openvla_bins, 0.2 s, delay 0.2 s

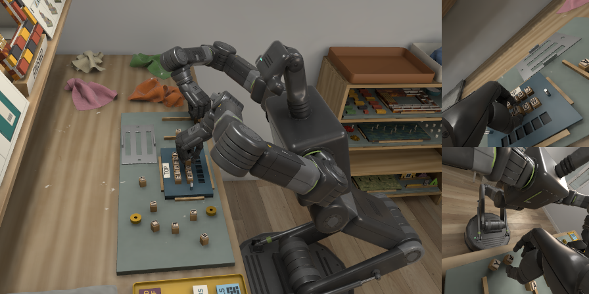R -77 -101 1553, -8 81 59, 82 38 -42, 19, tips 15 23 124, 15 70 126, 7 43 74, -10 40 66, -22 39 59. L -101 39 1359, -8 81 58, 98 -3 17, 6, tips 15 -31 124, 16 -59 126, 6 -45 63, -10 -43 56, -22 -41 51. Base. Camera 894, 8 -81 -58

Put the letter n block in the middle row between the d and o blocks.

128 129 127 128 128 128 52 128 128 128 128 128 128 128 128 128 128 128 128 128 128 128 128 129 127 128 128 128 0 128 128 128 128 128 128 128 128 128 128 128 128 128 128 128 128 128 128
